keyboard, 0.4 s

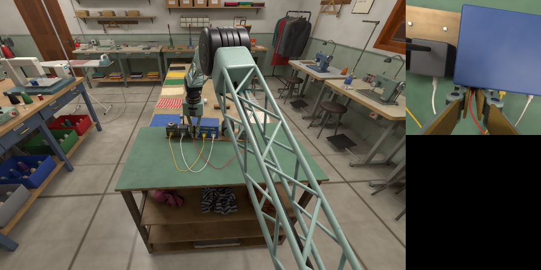R -55 670 917, 0 100 0, 100 0 -8, 11. Base. Camera 733, 0 59 80, 100 0 0

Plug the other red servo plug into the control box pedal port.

> r1 s1 z13
